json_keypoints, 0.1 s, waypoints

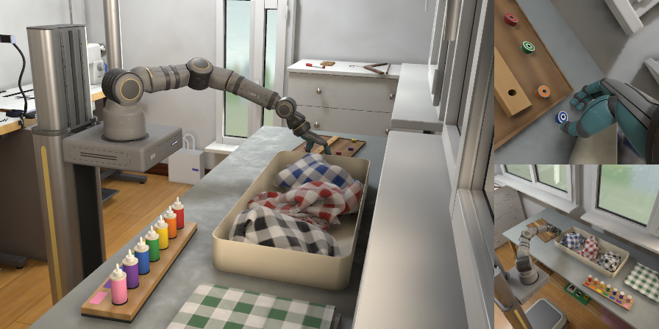R 636 266 35, 5 -3 -100, 99 11 5, 30, tips 13 18 104, 20 60 105, 5 61 105. Base. Camera 888 -1377 580, -28 91 -32, 95 30 2
{"arm": {"points": [629.9, 269.9, 154.9, 611.3, 263.5, 33.9, 660.9, 268.8, 36.3], "thumb": [12.8, 18.2, 104.4], "index": [19.9, 60.2, 105.3], "middle": [5.1, 61.3, 105.2]}, "base": [0.0, 0.0, 0.000]}

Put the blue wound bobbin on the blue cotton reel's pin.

{"arm": {"points": [628.4, 267.7, 139.1, 609.4, 265.3, 17.9, 659.9, 270.1, 20.6], "thumb": [12.9, 17.5, 104.6], "index": [19.9, 61.0, 104.6], "middle": [5.2, 61.3, 105.4]}, "base": [-0.8, -0.6, 0.000]}
